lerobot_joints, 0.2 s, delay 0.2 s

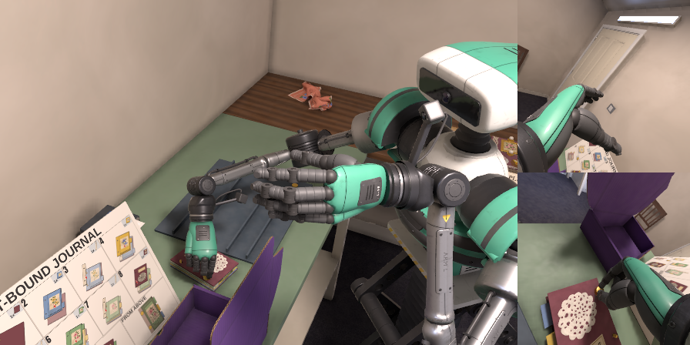R joints 46 42 -44 78 88 -72 -64, 519 -196 47, 1 0 -100, 16 99 0, 0, tips 13 38 123, 17 56 125, 6 44 68, -10 41 61, -22 41 55. L joints 59 30 -7 131 24 -84 99, 498 179 610, 73 -67 -11, -68 -70 -22, 96, tips 15 12 123, 21 -106 124, 4 -106 125, -13 -107 122, -28 -104 102. Torso joints 292. Base. Camera 708 705 979, -27 -79 -56, -96 28 6
{"right_j1.pos": 46.1, "right_j2.pos": 41.7, "right_j3.pos": -44.1, "right_j4.pos": 77.6, "right_j5.pos": 88.0, "right_j6.pos": -72.2, "right_j7.pos": -64.4, "right_grip.pos": 0, "right_thumb_x.pos": 13.4, "right_thumb_y.pos": 38.2, "right_thumb_z.pos": 123.1, "right_index_x.pos": 16.6, "right_index_y.pos": 55.7, "right_index_z.pos": 124.5, "right_middle_x.pos": 6.4, "right_middle_y.pos": 44.0, "right_middle_z.pos": 68.0, "right_ring_x.pos": -9.7, "right_ring_y.pos": 41.0, "right_ring_z.pos": 60.7, "right_little_x.pos": -21.6, "right_little_y.pos": 40.7, "right_little_z.pos": 54.7, "left_j1.pos": 58.8, "left_j2.pos": 29.6, "left_j3.pos": -6.6, "left_j4.pos": 131.0, "left_j5.pos": 24.4, "left_j6.pos": -84.3, "left_j7.pos": 99.4, "left_grip.pos": 100, "left_thumb_x.pos": 15.1, "left_thumb_y.pos": 12.0, "left_thumb_z.pos": 123.1, "left_index_x.pos": 21.1, "left_index_y.pos": -105.6, "left_index_z.pos": 124.2, "left_middle_x.pos": 4.0, "left_middle_y.pos": -106.2, "left_middle_z.pos": 125.3, "left_ring_x.pos": -12.6, "left_ring_y.pos": -106.9, "left_ring_z.pos": 121.5, "left_little_x.pos": -28.1, "left_little_y.pos": -104.4, "left_little_z.pos": 102.2, "t1.pos": 292.4, "forward.pos": 0.0, "left.pos": 0.0, "turn_left.pos": 0.0}

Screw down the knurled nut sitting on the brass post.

{"right_j1.pos": 42.3, "right_j2.pos": 46.0, "right_j3.pos": -44.7, "right_j4.pos": 85.5, "right_j5.pos": 82.4, "right_j6.pos": -61.6, "right_j7.pos": -46.1, "right_grip.pos": 0, "right_thumb_x.pos": 17.0, "right_thumb_y.pos": 54.7, "right_thumb_z.pos": 117.2, "right_index_x.pos": 18.8, "right_index_y.pos": 40.6, "right_index_z.pos": 118.1, "right_middle_x.pos": 6.4, "right_middle_y.pos": 44.0, "right_middle_z.pos": 66.3, "right_ring_x.pos": -9.7, "right_ring_y.pos": 41.8, "right_ring_z.pos": 59.5, "right_little_x.pos": -21.6, "right_little_y.pos": 40.6, "right_little_z.pos": 53.4, "left_j1.pos": 58.9, "left_j2.pos": 29.6, "left_j3.pos": -6.8, "left_j4.pos": 130.7, "left_j5.pos": 24.3, "left_j6.pos": -84.1, "left_j7.pos": 99.3, "left_grip.pos": 100, "left_thumb_x.pos": 15.0, "left_thumb_y.pos": 12.0, "left_thumb_z.pos": 123.1, "left_index_x.pos": 21.1, "left_index_y.pos": -105.6, "left_index_z.pos": 124.2, "left_middle_x.pos": 4.0, "left_middle_y.pos": -106.2, "left_middle_z.pos": 125.3, "left_ring_x.pos": -12.6, "left_ring_y.pos": -106.9, "left_ring_z.pos": 121.5, "left_little_x.pos": -28.1, "left_little_y.pos": -104.4, "left_little_z.pos": 102.2, "t1.pos": 292.2, "forward.pos": 0.0, "left.pos": 0.0, "turn_left.pos": 0.0}
